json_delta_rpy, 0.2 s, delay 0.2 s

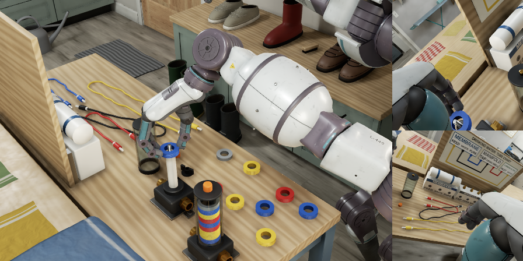R 451 -401 344, 0 0 -100, 99 -16 0, 119, tips 21 -14 152, 30 130 154, 6 130 155. L 817 -53 177, 1 0 -100, -99 17 -1, 35, tips 22 -28 153, 30 -84 155, 6 -84 154. Camera 1127 786 859, -34 -74 -59, -89 45 -5

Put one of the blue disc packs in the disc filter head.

{"left": {"position": {"x": 0.4, "y": 0.3, "z": -32.8}, "grip": 0.17}}
